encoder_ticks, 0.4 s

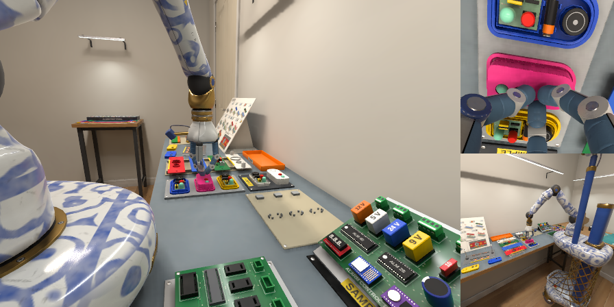R joints -53 36 0 106 0 37 -17, 335 367 53, 1 1 -100, 34 94 1, 4, tips 0 -11 147, 8 5 147, -9 5 147. Torso joints 577. Base. Camera 269 -230 265, 23 94 -26, 97 -24 2
1442,2461,2047,3252,2048,2472,1852,4,0,-11,147,8,5,147,-9,5,147,577,0,0,2048

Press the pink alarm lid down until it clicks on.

1443,2467,2047,3253,2048,2466,1852,0,0,-6,145,2,1,145,-2,1,145,577,0,0,2048
